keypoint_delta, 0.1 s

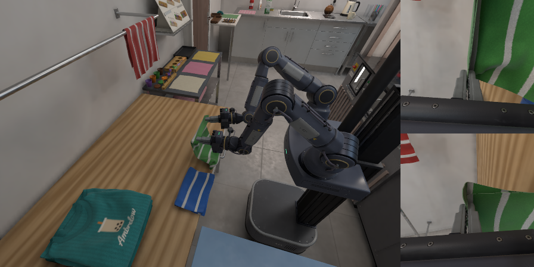R 40 656 792, -99 13 5, 13 99 -4, 3. L -6 656 636, -95 14 28, 13 99 -4, 3. Base. Camera 1650, 0 69 72, 100 0 0

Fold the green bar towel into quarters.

R483517506502510499502501499 L483516505502503500502512500 B500500500
